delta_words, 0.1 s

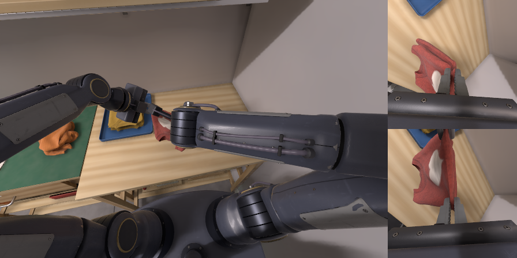R -30 398 315, -8 75 65, 33 -60 73, 7. L -155 398 372, 39 79 48, 34 -60 72, 8. Base. Head -9 54. Camera 1451, 0 81 58, 100 0 0

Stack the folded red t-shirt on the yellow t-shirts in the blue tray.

R left 20 up 2 away 7 tipaway 2 ccw 7 tipright 1 close 1 L left 24 up 2 near 11 tipaway 1 ccw 7 tipright 1 close 3 B500500500 E499499
